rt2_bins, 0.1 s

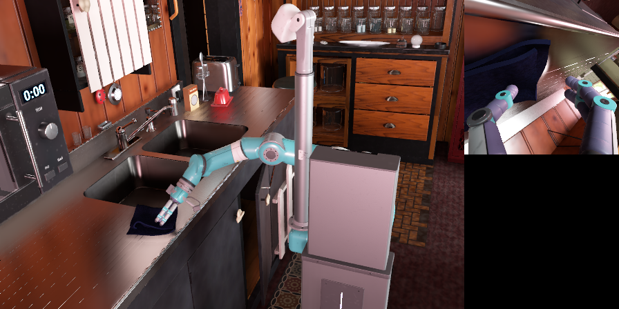R -201 605 952, -69 38 -62, -72 -48 50, 60, tips 0 -38 122, 10 36 123, -10 36 123. Camera -1278 -195 1839, 81 38 -45, 40 -91 -7

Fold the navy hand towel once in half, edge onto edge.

0 128 128 127 128 128 128 111 128 128 128 128 128 128 128 128 128
